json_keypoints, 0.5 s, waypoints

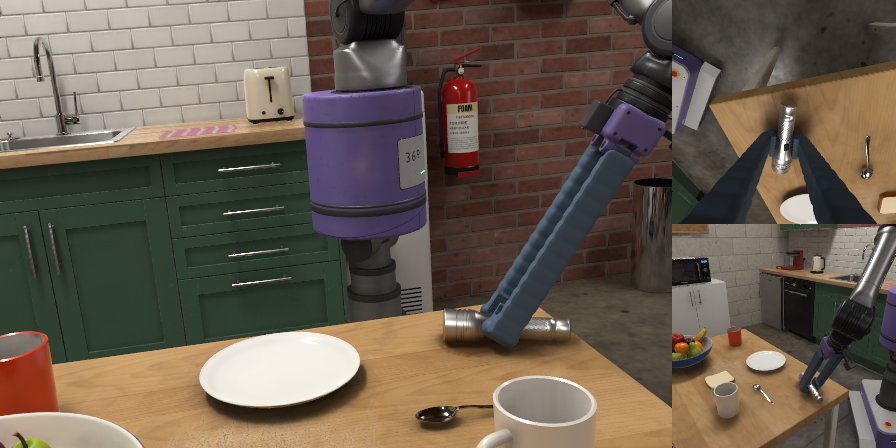R 590 -587 34, -47 -23 -85, 44 -90 0, 28. Camera 905 -1374 388, -57 78 -25, 81 58 -8
{"arm": {"points": [646.9, -559.9, 135.9, 579.9, -565.4, 33.6, 601.0, -608.8, 33.6]}}

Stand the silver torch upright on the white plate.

{"arm": {"points": [646.1, -559.5, 188.5, 585.5, -578.5, 86.1, 594.3, -596.5, 86.3]}}
